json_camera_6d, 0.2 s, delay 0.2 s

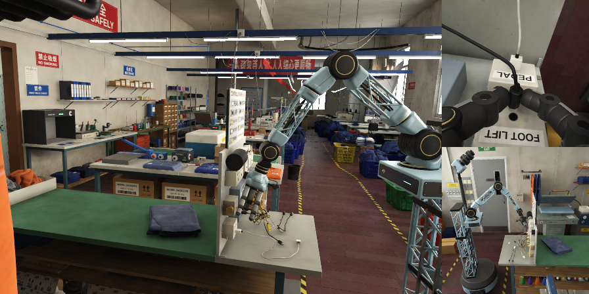R 115 272 1434, -35 92 17, -11 14 -98, 9, tips 0 -18 175, 30 95 176, 0 15 177, -30 108 170. Base. Camera 702, 3 -99 -15
{"arm": {"position": [0.115, 0.272, 1.434], "rotation": [0.930, 0.365, -0.051, -0.110, 0.144, -0.983], "gripper": 0.009, "thumb": [0.000, -0.018, 0.175], "index": [0.030, 0.095, 0.176], "middle": [0.000, 0.015, 0.177], "ring": [-0.030, 0.108, 0.170]}, "base": [0.000, 0.000, 0.000]}

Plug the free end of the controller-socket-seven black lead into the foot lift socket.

{"arm": {"position": [0.115, 0.272, 1.434], "rotation": [0.930, 0.365, -0.052, -0.111, 0.143, -0.983], "gripper": 0.000, "thumb": [0.000, 0.004, 0.166], "index": [0.030, 0.095, 0.176], "middle": [0.000, -0.017, 0.160], "ring": [-0.030, 0.109, 0.170]}, "base": [0.000, 0.000, 0.000]}
